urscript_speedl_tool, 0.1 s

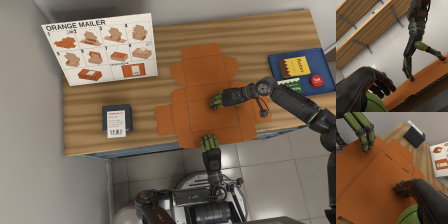R 278 1012 281, -2 100 0, -99 -2 -12, 96, tips 15 -15 121, 21 109 122, 5 110 123, -13 110 120, -28 108 100. L 199 1017 122, -11 57 81, 8 82 -56, 42, tips 14 -18 124, 21 -75 125, 4 -75 125, -12 -76 122, -28 -78 109. Base. Camera 1026, 1 97 24, 100 -1 0

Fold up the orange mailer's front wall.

speedl(in_tool([-0.003, 0.004, 0.002, 0.00, 0.00, 0.00]), a=5) # right
rq_move(0) # right
set_thumb([0.000, 0.061, 0.011]) # right
set_index([0.000, -0.032, 0.010]) # right
set_middle([-0.008, -0.028, 0.002]) # right
set_ring([0.000, 0.000, 0.000]) # right
set_little([0.000, 0.000, 0.000]) # right
speedl(in_tool([0.000, 0.000, 0.000, 0.00, 0.00, 0.00]), a=5) # left
rq_move(144) # left
set_thumb([0.000, 0.000, 0.000]) # left
set_index([0.000, 0.000, 0.000]) # left
set_middle([0.000, 0.000, 0.000]) # left
set_ring([0.000, 0.000, 0.000]) # left
set_little([0.000, 0.000, 0.000]) # left
set_base([0.000, 0.000, 0.00])
